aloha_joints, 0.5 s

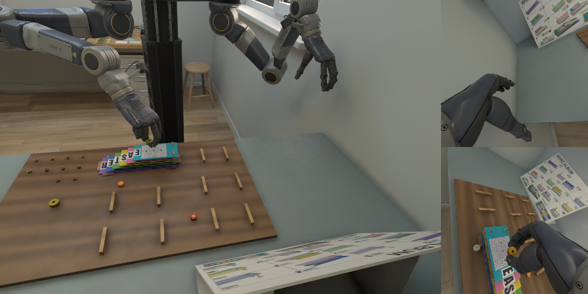R joints 73 89 -99 116 75 -47 16, 442 -212 900, 0 -1 -100, 85 53 0, 15, tips 15 32 124, 24 61 126, 7 62 125, -10 42 58, -22 41 53. L joints 48 58 -30 106 38 -111 13, 495 336 1033, 4 1 -100, -99 -10 -4, 96, tips 15 12 123, 21 -106 124, 4 -106 125, -13 -107 122, -28 -104 102. Torso joints 527. Base. Camera 1000 -305 1311, -67 41 -62, 47 88 8
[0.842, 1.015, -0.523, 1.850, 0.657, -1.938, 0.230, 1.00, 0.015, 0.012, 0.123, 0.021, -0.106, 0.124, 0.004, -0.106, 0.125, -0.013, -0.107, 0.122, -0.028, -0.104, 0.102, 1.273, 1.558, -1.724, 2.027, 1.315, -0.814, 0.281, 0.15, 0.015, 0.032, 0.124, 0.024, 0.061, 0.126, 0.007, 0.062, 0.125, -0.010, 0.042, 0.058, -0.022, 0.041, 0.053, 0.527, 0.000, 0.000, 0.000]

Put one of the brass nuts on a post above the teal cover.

[0.841, 1.018, -0.521, 1.850, 0.659, -1.941, 0.231, 1.00, 0.015, 0.012, 0.123, 0.021, -0.106, 0.124, 0.004, -0.106, 0.125, -0.013, -0.107, 0.122, -0.028, -0.104, 0.102, 1.079, 1.544, -1.724, 2.079, 1.152, -0.865, 0.537, 0.00, 0.015, 0.037, 0.123, 0.024, 0.059, 0.125, 0.007, 0.059, 0.124, -0.010, 0.042, 0.058, -0.022, 0.041, 0.052, 0.526, 0.000, 0.000, 0.000]
